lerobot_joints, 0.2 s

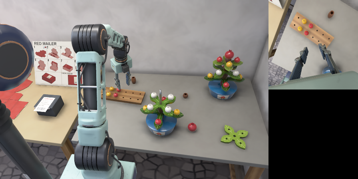R joints -4 27 -1 98 8 48 -45, 564 58 161, 12 11 -99, 68 -73 1, 48. Torso joints 288. Base. Camera -312 -261 890, 73 22 -64, 20 -97 -10
{"j1.pos": -4.2, "j2.pos": 26.7, "j3.pos": -1.3, "j4.pos": 98.1, "j5.pos": 8.5, "j6.pos": 48.0, "j7.pos": -45.3, "grip.pos": 35, "t1.pos": 287.8, "forward.pos": 0.0, "left.pos": 0.0, "turn_left.pos": 0.0}

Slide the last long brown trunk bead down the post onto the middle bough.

{"j1.pos": -4.3, "j2.pos": 34.2, "j3.pos": -2.1, "j4.pos": 88.9, "j5.pos": 11.2, "j6.pos": 47.7, "j7.pos": -46.4, "grip.pos": 35, "t1.pos": 287.7, "forward.pos": -0.2, "left.pos": -0.1, "turn_left.pos": 0.0}
